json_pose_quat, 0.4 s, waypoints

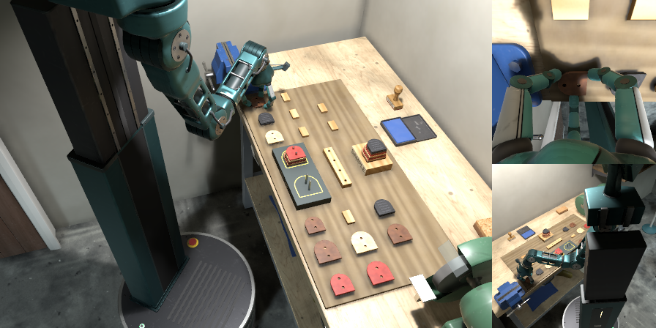R 100 456 877, 0 0 -100, 18 -98 0, 50, tips 0 -32 153, 29 17 153, -29 17 153. Base. Camera 550 -613 1870, -28 60 -75, 91 41 -1
{"arm": {"position": [0.100, 0.456, 0.877], "rotation": [0.000, 0.996, 0.088, 0.001], "gripper": 0.050, "thumb": [0.000, -0.032, 0.153], "index": [0.029, 0.017, 0.153], "middle": [-0.029, 0.017, 0.153]}, "base": [0.000, 0.000, 0.000]}

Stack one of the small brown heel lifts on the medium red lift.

{"arm": {"position": [0.100, 0.456, 0.881], "gripper": 0.028, "thumb": [0.000, -0.007, 0.142], "index": [-0.001, -0.001, 0.137], "middle": [0.000, 0.000, 0.137]}}
